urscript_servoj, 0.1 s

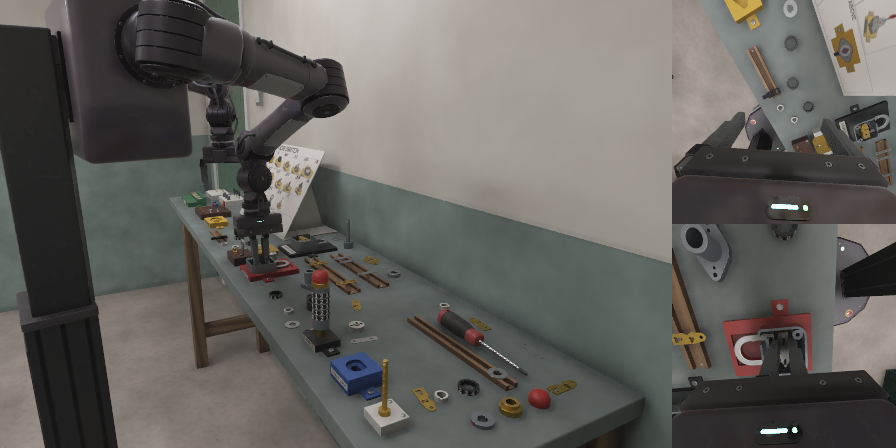R joints 80 -7 -117 87 -70 -8 106, 329 57 30, -2 -10 -99, -98 18 0, 12. L joints 121 78 -133 118 -76 -1 -3, 380 364 171, 0 0 -100, 77 -64 1, 110. Torso joints 848. Base. Camera -156 -923 411, 57 78 -26, 81 -59 -1
servoj([1.3938, -0.1160, -2.0340, 1.5255, -1.2176, -0.1320, 1.8421]) # right
rq_move(226) # right
servoj([2.1033, 1.3605, -2.3150, 2.0529, -1.3186, -0.0102, -0.0477]) # left
rq_move(0) # left
set_torso([0.848])
set_base([0.000, 0.000, 0.0000])

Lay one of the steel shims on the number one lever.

servoj([1.3902, -0.1145, -2.0367, 1.5233, -1.2112, -0.1359, 1.8396]) # right
rq_move(235) # right
servoj([2.1034, 1.3612, -2.3152, 2.0526, -1.3186, -0.0104, -0.0487]) # left
set_base([0.000, 0.000, 0.0002])
